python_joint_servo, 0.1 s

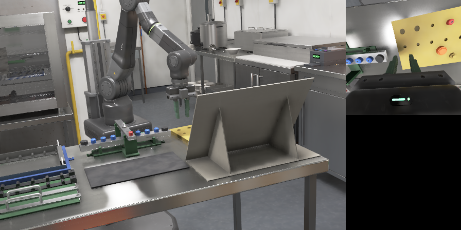R joints -23 31 96 -1 53 35, 490 112 98, 1 -1 -100, 19 98 -1, 31. Torso joints 470. Base. Camera 1858 -686 524, -85 47 -26, 50 86 -8
arm.servo_j([-0.406, 0.538, 1.669, -0.011, 0.931, 0.603])
arm.gripper.move(0.031)
torso.move(0.470)
base.move(0.000, 0.000, 0.000)

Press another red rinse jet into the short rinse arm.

arm.servo_j([-0.517, 0.553, 1.667, -0.004, 0.917, 0.709])
